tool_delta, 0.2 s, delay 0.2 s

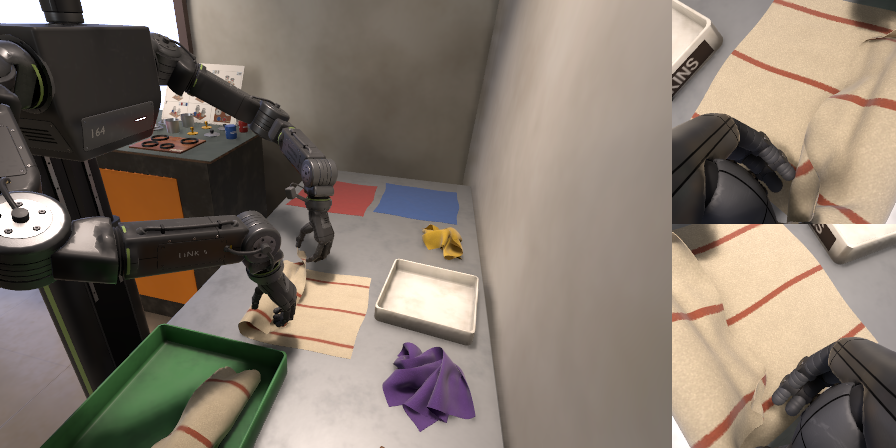R -125 511 581, -48 87 14, 88 46 12, 33, tips 13 16 105, 18 61 105, 3 62 105, -10 62 102, -23 64 92. L -65 511 795, -51 85 14, -65 -48 59, 33, tips 13 -16 104, 18 -62 105, 3 -62 105, -11 -62 102, -23 -64 91. Base. Camera 1383, 1 48 88, 100 -3 0

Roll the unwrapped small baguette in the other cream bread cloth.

R530483493473494512499t500500500i500500500m500501500r500500500l500500500 L482522485513492519500t500500500m500500500r501500500l500500500 B500500500
